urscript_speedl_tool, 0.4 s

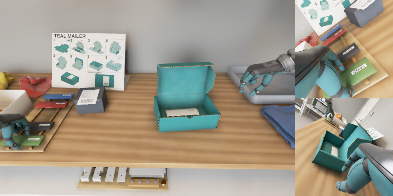R 384 345 555, -25 97 4, -95 -26 18, 14, tips 15 27 124, 15 67 125, 7 43 74, -10 40 66. L -449 442 411, 0 100 0, 0 0 -100, 30, tips 15 -16 124, 15 -77 126, 6 -44 74, -10 -40 66. Base. Camera 471, -1 55 83, 100 1 0

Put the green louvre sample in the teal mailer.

speedl(in_tool([0.000, 0.000, 0.000, 0.00, 0.00, 0.00]), a=5) # right
rq_move(218) # right
set_thumb([0.000, 0.000, 0.000]) # right
set_index([0.000, 0.000, 0.000]) # right
set_middle([0.000, 0.000, 0.000]) # right
set_ring([0.000, 0.000, 0.000]) # right
speedl(in_tool([0.000, 0.000, 0.000, 0.00, 0.00, 0.00]), a=5) # left
rq_move(222) # left
set_thumb([0.000, -0.013, -0.002]) # left
set_index([-0.001, 0.018, -0.002]) # left
set_middle([0.000, 0.000, -0.006]) # left
set_ring([0.000, 0.000, -0.008]) # left
set_base([0.000, 0.000, 0.000])
